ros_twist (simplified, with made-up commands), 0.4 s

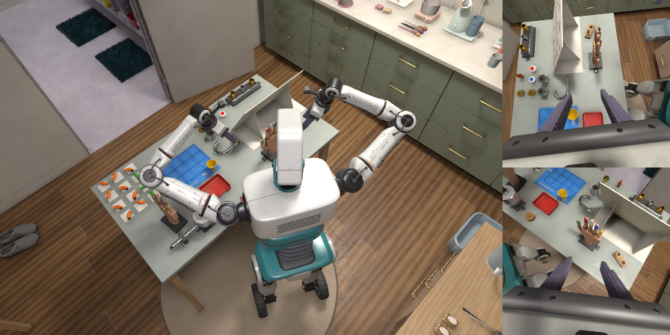R 415 -192 309, 23 33 -91, 82 -57 0, 70. L 456 157 304, 21 -35 -91, -85 -53 0, 70. Base. Camera -557 227 1526, 55 -9 -83, -26 -96 -7

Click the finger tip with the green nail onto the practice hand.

right_twist: {linear: {x: 0.000, y: 0.000, z: 0.000}, angular: {x: 0.00, y: 0.00, z: 0.00}}
right_gripper: {position: 0.070}
left_twist: {linear: {x: -0.001, y: 0.012, z: -0.007}, angular: {x: 0.01, y: 0.00, z: 0.04}}
left_gripper: {position: 0.070}
cmd_vel: {linear: {x: 0.000, y: 0.000}, angular: {z: 0.000}}
